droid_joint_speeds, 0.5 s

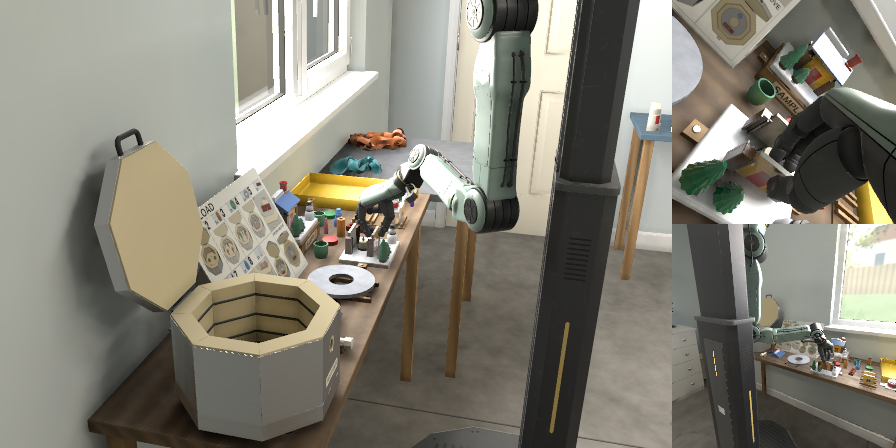R joints 56 -10 108 27 -67 -62, 385 -289 74, 4 -21 -98, 100 -2 4, 14, tips 19 40 149, 31 73 150, 9 73 150, -13 50 72. Torso joints 722. Base. Camera -12 1526 846, 25 -89 -38, -96 -27 1

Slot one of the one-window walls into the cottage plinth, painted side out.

[0.16, 0.29, 0.03, 0.06, -0.43, 0.04, 0.88, 0.000, 0.000, 0.000, 0.000, 0.000, 0.000, 0.000, 0.000, 0.000, 0.000, 0.000, 0.009, 0.000, 0.000, 0.000, 0.000]
